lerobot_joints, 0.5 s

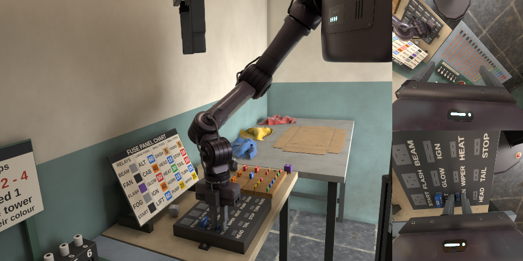R joints 33 20 -62 68 -64 -47 60, 424 -86 51, 0 0 -100, -80 61 0, 16. L joints 132 23 -121 95 -75 37 156, 499 116 516, 0 0 -100, 0 100 0, 110. Torso joints 927. Base. Camera 578 645 498, -14 -96 -24, -99 16 -5
{"right_j1.pos": 33.0, "right_j2.pos": 19.6, "right_j3.pos": -62.4, "right_j4.pos": 68.0, "right_j5.pos": -63.8, "right_j6.pos": -47.5, "right_j7.pos": 60.2, "right_grip.pos": 15, "left_j1.pos": 132.5, "left_j2.pos": 22.9, "left_j3.pos": -120.6, "left_j4.pos": 94.9, "left_j5.pos": -75.3, "left_j6.pos": 37.2, "left_j7.pos": 156.2, "left_grip.pos": 100, "t1.pos": 927.3, "forward.pos": 0.0, "left.pos": 0.0, "turn_left.pos": 0.0}

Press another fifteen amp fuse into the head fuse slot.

{"right_j1.pos": 31.3, "right_j2.pos": 25.5, "right_j3.pos": -60.5, "right_j4.pos": 79.1, "right_j5.pos": -71.2, "right_j6.pos": -48.5, "right_j7.pos": 68.0, "right_grip.pos": 20, "left_j1.pos": 132.4, "left_j2.pos": 23.0, "left_j3.pos": -120.6, "left_j4.pos": 95.1, "left_j5.pos": -75.2, "left_j6.pos": 37.1, "left_j7.pos": 156.4, "left_grip.pos": 100, "t1.pos": 928.3, "forward.pos": 0.0, "left.pos": 0.0, "turn_left.pos": 0.0}
